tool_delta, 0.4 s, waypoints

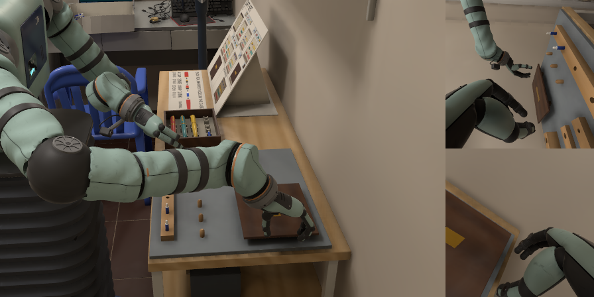R 116 606 766, -1 99 17, 100 2 -5, 49, tips 13 8 105, 20 70 105, 5 71 106. L -104 546 1004, 70 70 15, -46 28 84, 5, tips 13 -27 105, 13 -51 106, 5 -37 62. Base. Camera 661, 0 48 88, 100 0 0

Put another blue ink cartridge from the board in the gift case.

R500500500500501499501t500500500i500500500m500500500 L575432471526476550499t500500500i500500500m500500501 B501501500
